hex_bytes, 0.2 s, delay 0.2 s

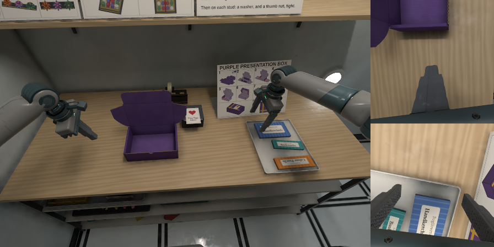R 358 652 585, -7 100 4, -13 -4 99, 112. L -381 590 436, 14 98 17, 21 13 -97, 0. Base. Camera 1576, 0 76 65, 100 0 0

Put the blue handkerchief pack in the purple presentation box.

66A8399698157CD8071FE800800800800800800FFF800800800
